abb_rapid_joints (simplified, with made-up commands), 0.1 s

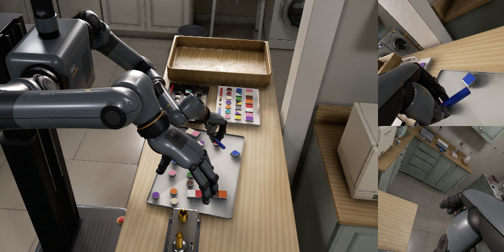R joints 40 123 -34 92 -70 63 -163, 503 -487 450, 0 0 -100, 94 -35 0, 96, tips 17 -13 122, 29 106 123, 6 107 125, -18 107 121. L joints 36 24 -56 93 5 -99 99, 583 84 69, 2 1 -100, -76 -65 -2, 7, tips 16 -35 124, 24 -58 125, 6 -59 125, -13 -40 60. Torso joints 695. Base. Camera 535 -1025 1033, -4 77 -63, 100 7 2
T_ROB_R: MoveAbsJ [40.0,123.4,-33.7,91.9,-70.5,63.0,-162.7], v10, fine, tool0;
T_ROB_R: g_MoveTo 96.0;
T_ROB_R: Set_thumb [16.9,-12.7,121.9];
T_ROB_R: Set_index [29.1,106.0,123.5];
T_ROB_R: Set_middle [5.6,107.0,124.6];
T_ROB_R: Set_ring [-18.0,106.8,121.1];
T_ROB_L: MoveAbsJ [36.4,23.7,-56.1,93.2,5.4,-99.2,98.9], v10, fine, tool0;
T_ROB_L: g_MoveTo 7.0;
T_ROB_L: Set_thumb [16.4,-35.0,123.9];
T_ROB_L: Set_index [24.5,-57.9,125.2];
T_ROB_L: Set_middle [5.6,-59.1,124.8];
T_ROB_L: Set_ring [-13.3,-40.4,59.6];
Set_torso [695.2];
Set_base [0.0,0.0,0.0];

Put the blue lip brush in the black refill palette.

T_ROB_R: MoveAbsJ [40.1,123.5,-33.7,91.8,-70.4,63.1,-162.8], v10, fine, tool0;
T_ROB_L: MoveAbsJ [29.1,36.9,-54.8,107.7,4.9,-94.2,92.7], v600, fine, tool0;
T_ROB_L: g_MoveTo 0.0;
T_ROB_L: Set_thumb [17.5,-43.2,121.7];
T_ROB_L: Set_index [24.5,-52.9,124.3];
T_ROB_L: Set_middle [5.6,-56.0,123.6];
T_ROB_L: Set_ring [-13.2,-41.2,58.4];
Set_torso [694.3];
